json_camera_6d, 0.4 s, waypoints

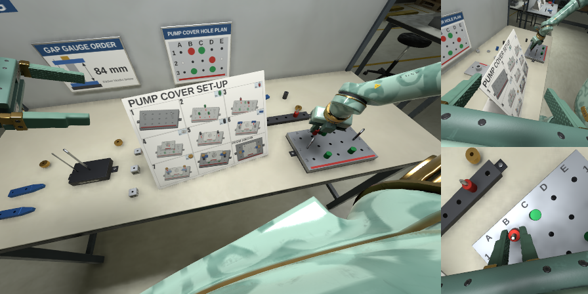R 371 -65 641, 10 30 95, 95 25 -18, 18. L -261 -93 307, 78 -9 62, 45 77 -45, 110. Base. Camera 1391, 0 -60 -80
{"right": {"position": [0.371, -0.065, 0.641], "rotation": [0.291, -0.920, 0.264, 0.951, 0.249, -0.181], "gripper": 0.018}, "left": {"position": [-0.261, -0.093, 0.307], "rotation": [0.433, -0.630, -0.644, 0.446, 0.771, -0.454], "gripper": 0.110}, "base": [0.000, 0.000, 0.000]}

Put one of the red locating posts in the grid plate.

{"right": {"position": [0.371, -0.059, 0.650], "rotation": [0.291, -0.920, 0.262, 0.951, 0.250, -0.181], "gripper": 0.000}, "left": {"position": [-0.261, -0.093, 0.307], "rotation": [0.433, -0.630, -0.645, 0.446, 0.771, -0.454], "gripper": 0.110}, "base": [0.000, 0.000, 0.000]}
